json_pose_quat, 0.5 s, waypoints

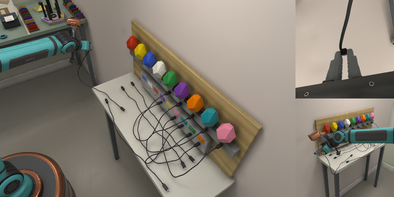R 557 526 1015, 43 66 -61, -89 44 -16, 11. Camera 682 -624 1761, 13 68 -72, 98 -18 0
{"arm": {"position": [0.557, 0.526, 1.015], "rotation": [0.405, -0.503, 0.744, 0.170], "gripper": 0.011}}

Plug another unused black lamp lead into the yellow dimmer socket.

{"arm": {"position": [0.675, 0.344, 1.032], "rotation": [0.458, -0.409, 0.789, -0.027], "gripper": 0.000}}
